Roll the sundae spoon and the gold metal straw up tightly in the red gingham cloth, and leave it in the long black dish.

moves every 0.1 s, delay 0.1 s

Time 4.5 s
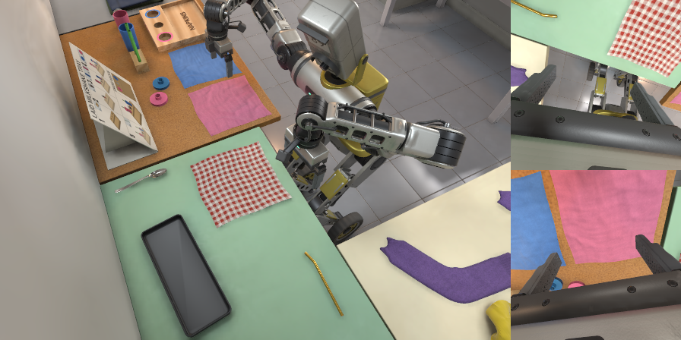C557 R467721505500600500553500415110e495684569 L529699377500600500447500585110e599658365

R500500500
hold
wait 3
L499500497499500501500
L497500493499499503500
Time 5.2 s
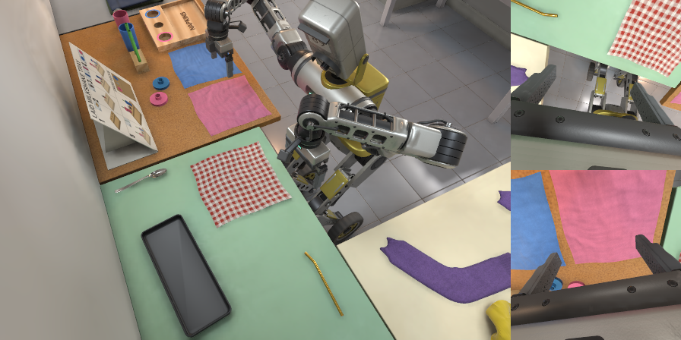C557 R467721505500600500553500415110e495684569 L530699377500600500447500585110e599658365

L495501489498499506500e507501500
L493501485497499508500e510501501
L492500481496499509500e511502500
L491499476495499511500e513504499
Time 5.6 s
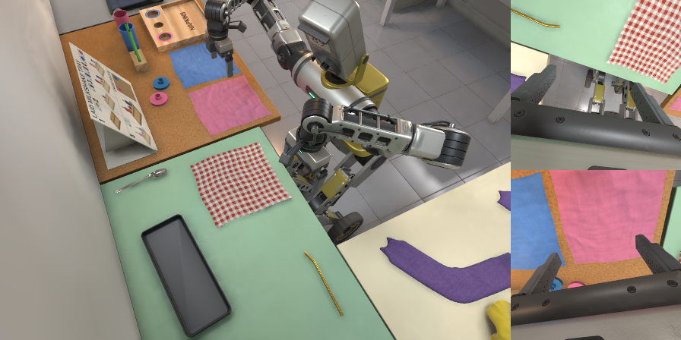C557 R467721505500600500553500415110e495684569 L528699373492600497446498584110e602658365

L491499471494499512500e515505499
L491498467493499514500e517507499
L490496464491499516500e519508499
L491494460489500516500e520509499
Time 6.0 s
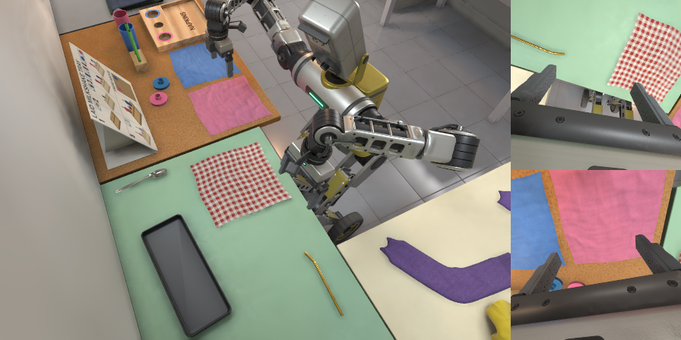C557 R467721505500600500553500415110e495684569 L524699361474596488445496583110e608661364

L493492456488501517500e521511499
L494491454487502517500e522514498
L495490454484503518500e522515498
L496489454482504518500e522517498
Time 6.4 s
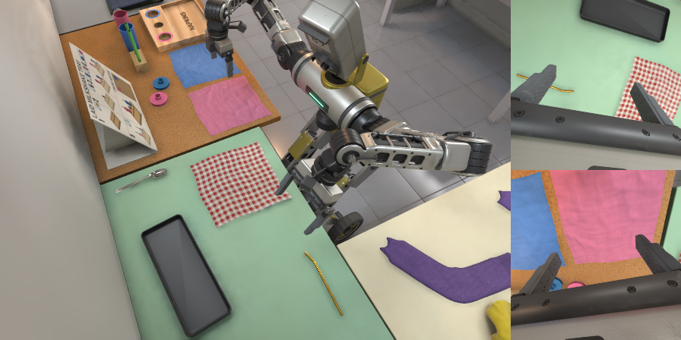C557 R467721505500600500553500415110e495684569 L520696342452583473447497585110e617666364

L498488456481505517500e521520497
L499488459479506516500e520523496
L499488465477508516500e519524496
L497489472476510515500e517526495
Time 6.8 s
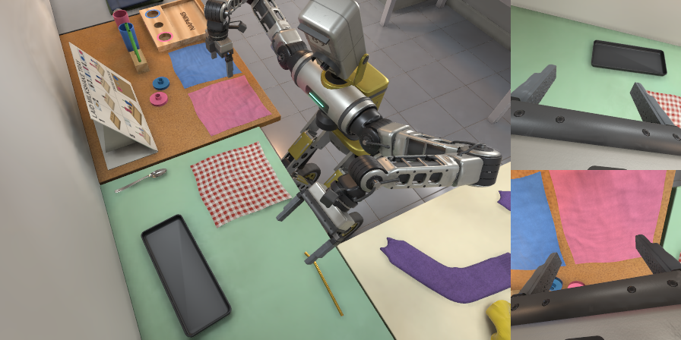C557 R467721505500600500553500415110e495684569 L519691323430558457453509588110e626674362

L495488479474511514500e514528494
L494486487470512514500e511529494
L493482495466514514500e509529494
L493478505461515512500
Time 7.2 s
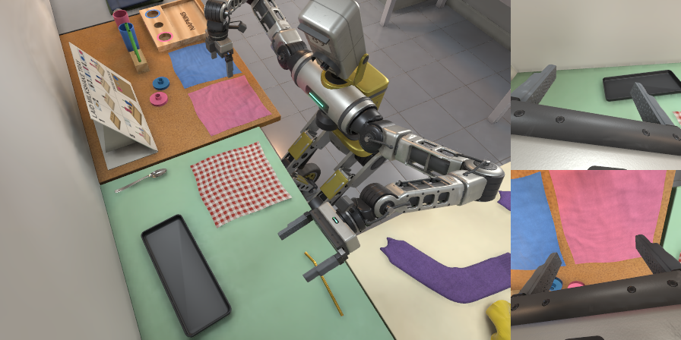C557 R467721505500600500553500415110e495684569 L518685313414523454464536586110e633686360

L494475513457514511500
L495475520455513510500
L497478526453512508500
L498484531451510507500e496520493
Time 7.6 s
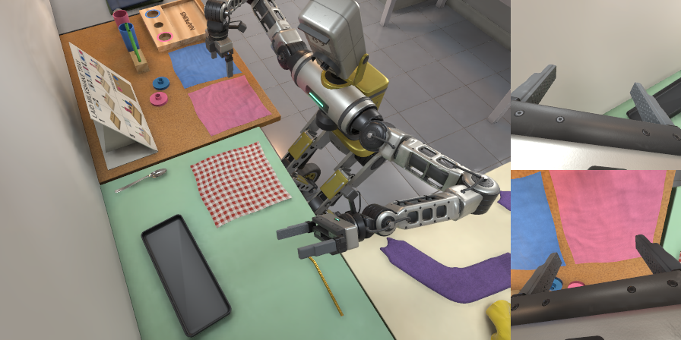C557 R467721505500600500553500415110e495684569 L515675318405484473471577557110e634697357

L499490535451510506500e495519493
L499499537451510504500e495514494
L500510539451510503500e494512494
L500519538451511502500e493512493
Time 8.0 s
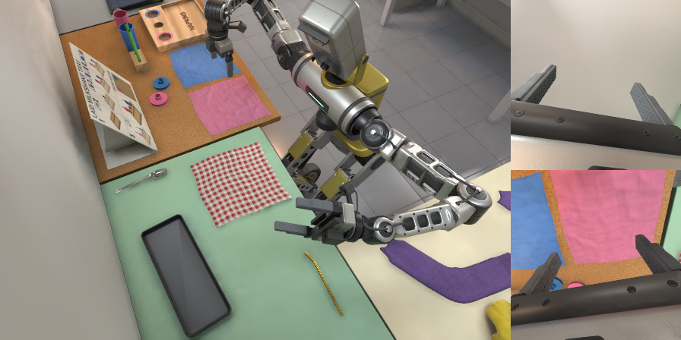C557 R467721505500600500553500415110e495684569 L514671333405469507468595495110e632704354

L500528536452512500500e491509494
L501537533453513499500e491507493
L502544527455513498500e490507494
L504548521456514497500
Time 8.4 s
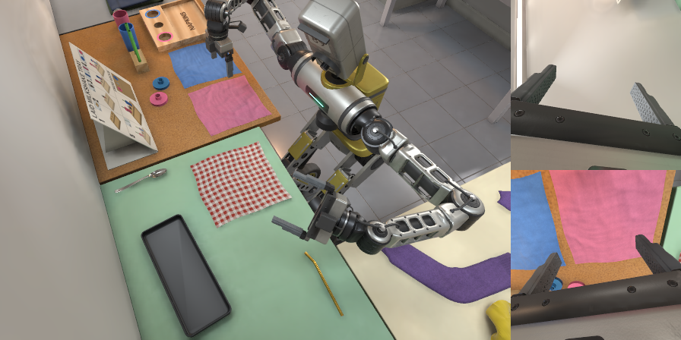C557 R467721505500600500553500415110e495684569 L514680347409482538462574444110e629708352

L506552514458515495500
L508553507460516493500e488505494
Re500499501 L511553500462516491500e488501494
L513551494464515490500e489501494
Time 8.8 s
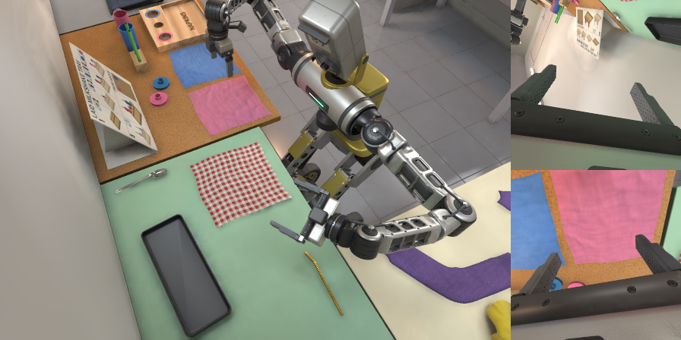C557 R467721505500600500553500415110e495684569 L516702355420519557450530419110e624711349

Re501500500 L515547487466515489500e489500495
L517543482469514487500e488500495
Re501500500 L519535478471514487500e490498496
L521531475474513486500e491498497
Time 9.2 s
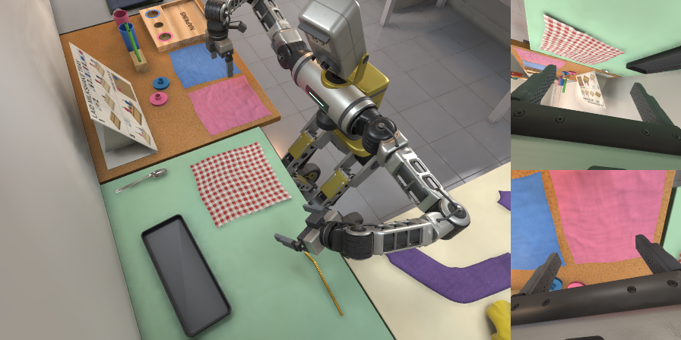C557 R467721505500600500553500415110e495684569 L522723351440560552433497426110e619711347

L521525473476511486500e492497498
L521520473479510486500e492497498
L520514474481509486500e492497498
L520510476483508487500e493495499
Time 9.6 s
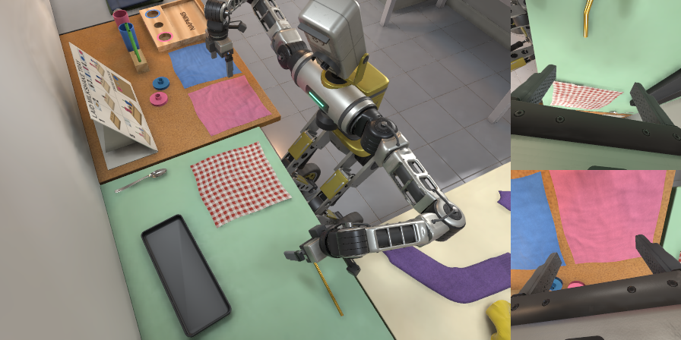C557 R467720505500600500553500415110e495684569 L531736341463587533419487443110e616710346

L518506478486506488500
L517503479488505489500
L515502482489504489500
L513500485491503491500
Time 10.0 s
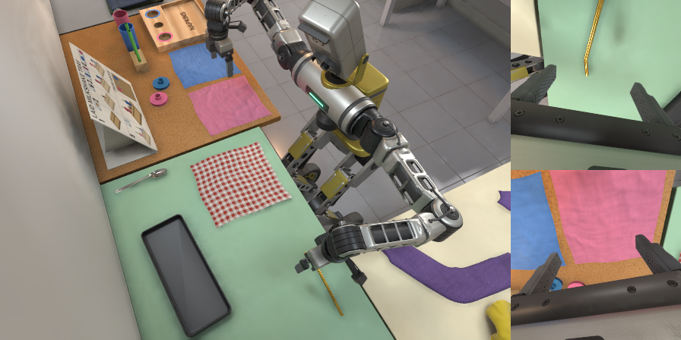C557 R467721505500600500553500415110e495684569 L541740329486598513410493456110e613708345

L511499488493503493500
L508498490495502494500
L506499494496501496500
L503499497498500498500
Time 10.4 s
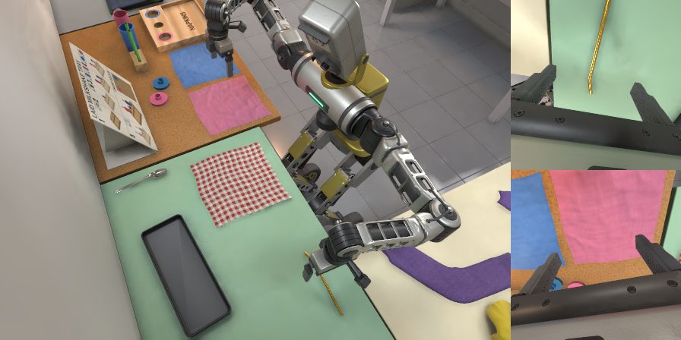C557 R467721505500600500553500415110e495684569 L545739324497600503408498461110e611708344

L502500498499500499500
L500500499
hold
hold
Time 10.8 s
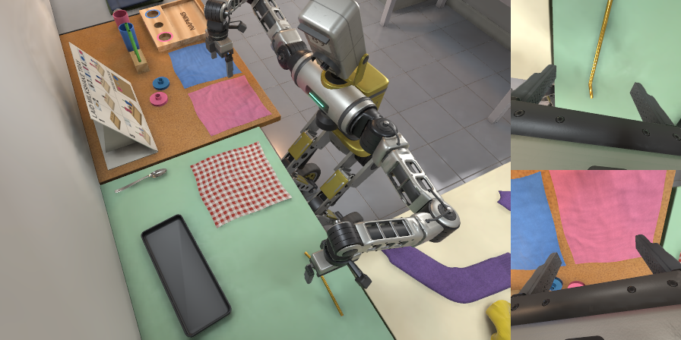C557 R467721505500600500553500415110e495684569 L547739323500600500408500461110e611708344

hold
R499501500499502500500
R498502501498504499500
R497503501496507499500
R496505501494510498500
R495506501493512497500e498521506
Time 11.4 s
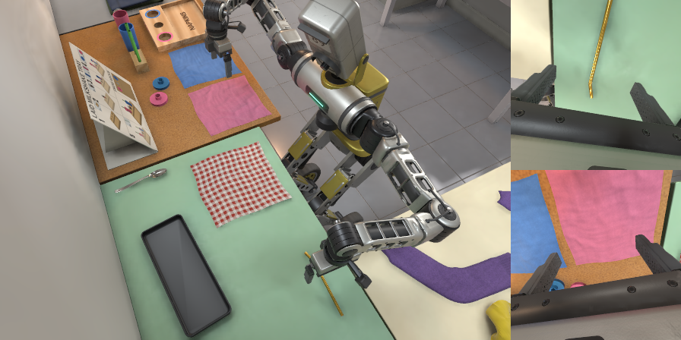C557 R467721505501600498549498413110e495687570 L547739323500600500408500461110e611708344

R494508499492514496500e497523505 Le501496500
R493509495491515495500e494527504
R493511491490516494500e491530501
R493512487491516493500e487532497
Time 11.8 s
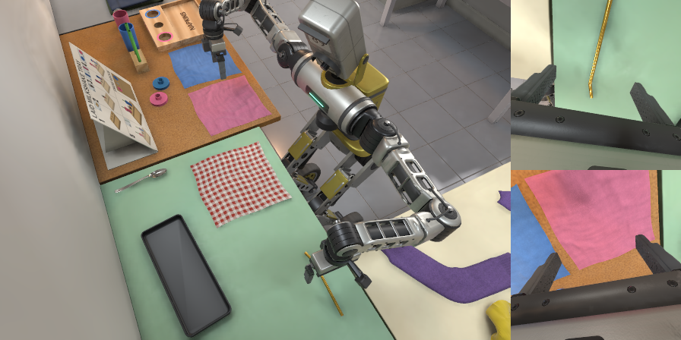C557 R464725505505599484529483406110e493698572 L546739323500600500408500461110e612707344

R493512482491515491500e483533493
R494512477492514490500e480532488 Le500500501
R496510471494512491500e476530483
R497507466496511491500e473524476
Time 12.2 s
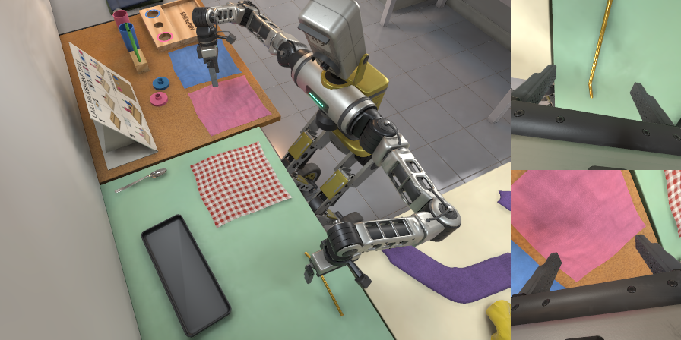C557 R461730497513594469503468405110e486712569 L546739323500600500408500461110e612707344

R498504463497509491500e473518473 L500500500
R501502461499508493500e473513470
R503500460501507494500e474507468
R505498461503506496500e475501466
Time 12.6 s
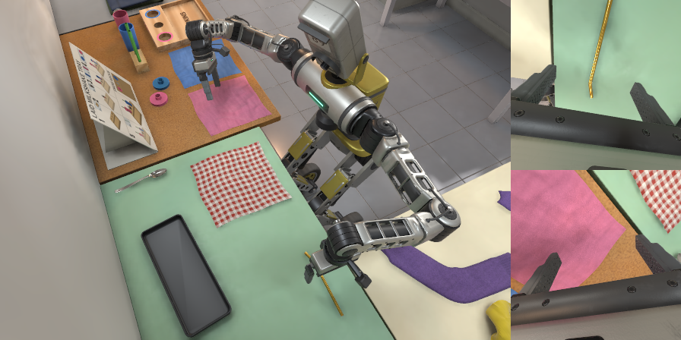C557 R461732481519591463485465407110e474720558 L547739323500600500408500461110e611707344

R506496464504505498500e478495467
R507495467504504499500e481492469
R507495470505504500500e484489471
R507495475505504501500e487489473
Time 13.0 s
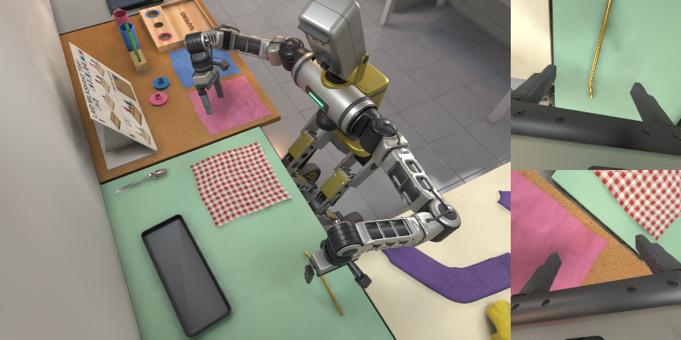C557 R463731465521592467477472407110e465719543 L547739323500600500408500461110e611707344

R507496479504504502500e491488480
R506497484504503502500e493488483
R504497488503502502500e495490487 Le500498500
R502498493
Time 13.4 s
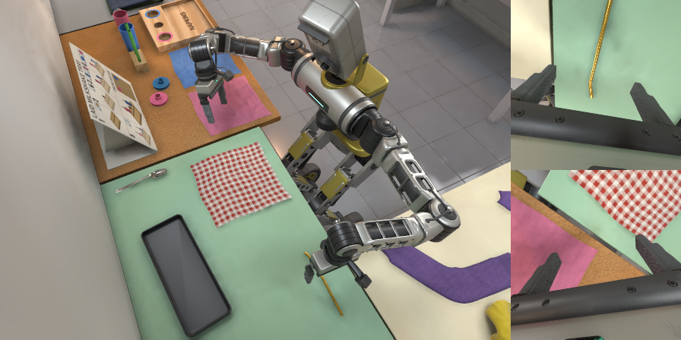C557 R466729456517595473472478406110e460714533 L547739323500600500408500461110e611708344

R501499497
R500501499500500500500
R500500500
hold
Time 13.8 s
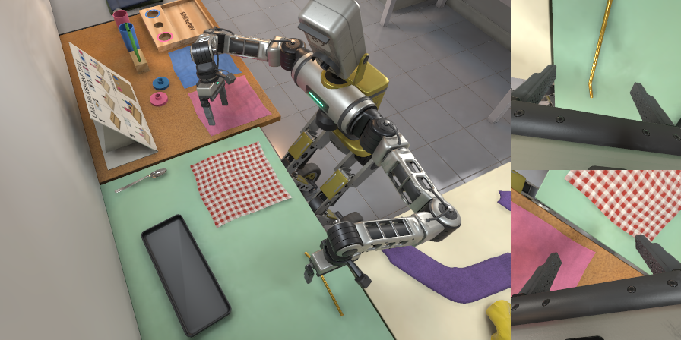C557 R467729454516595474471479406110e459712530 L546739323500600500408500461110e612707344

hold
hold
R497501495500506499500
R493502488500514498484
R489503482499521496500
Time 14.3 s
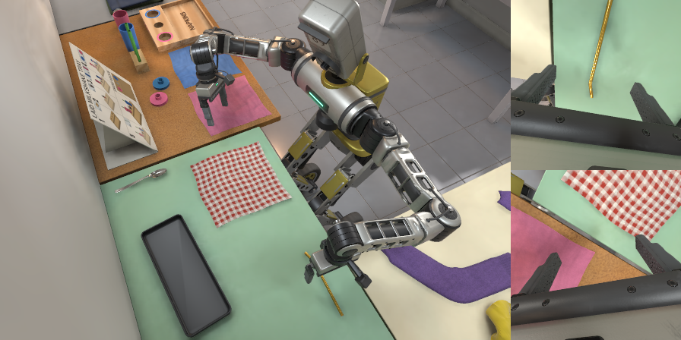C557 R466729452515595473465480408109e459712530 L547739323500600500408500461110e612707344

R487504478498526495477
R486505476498529495500
R485506475498529495480
R484505474498530494500
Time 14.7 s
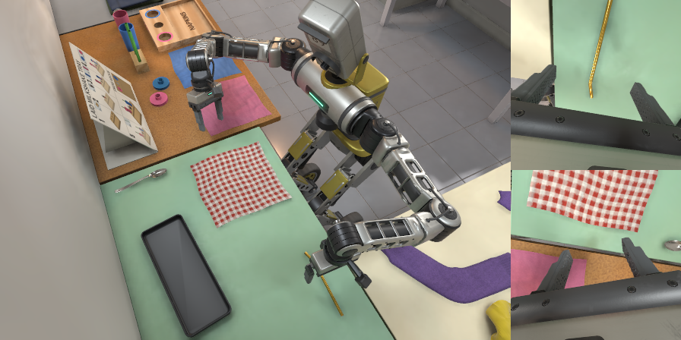C557 R460731443510594466431482430060e458713526 L547739323500600500408500461110e612707344

R484505475498530494500
R484505475498530495500
R484505476498530495500
R484505476498530494500
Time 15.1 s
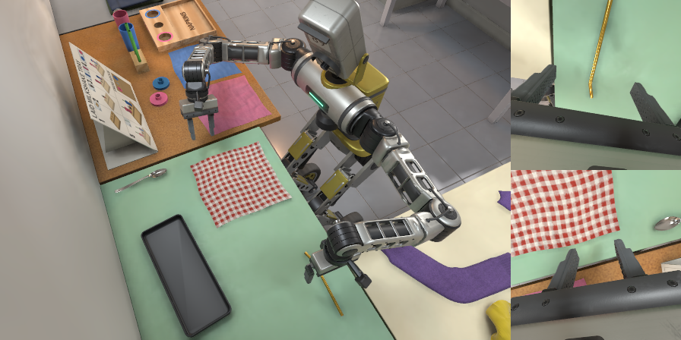C557 R454733432501592461406488467053e457713519 L547739323500600500408500461110e612707344

R484505476498530495500
R482505476498530495500
R478506477498530496500
R472508479498531497500
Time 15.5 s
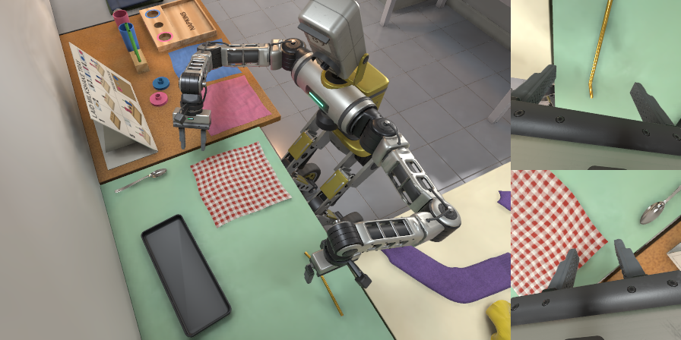C557 R446735421491591460401496512053e457713510 L547739323500600500408500461110e612707344

R466509480497531498500
R459510482497530499500
R453511484498530500500 L500502500500500500460
R450511486498529502500 L500509500500500500460
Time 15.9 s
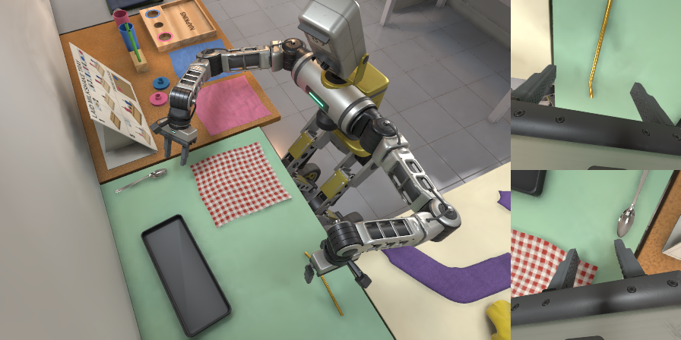C557 R430740413477591465416500555053e457713500 L546739323500600500408500461110e612707344

R449512487498528503500 L500518500500500500460
R450514488497527503500 L500525500500500500471
R454517489498524502500 L500529500
R467524494499515501500 L500529500
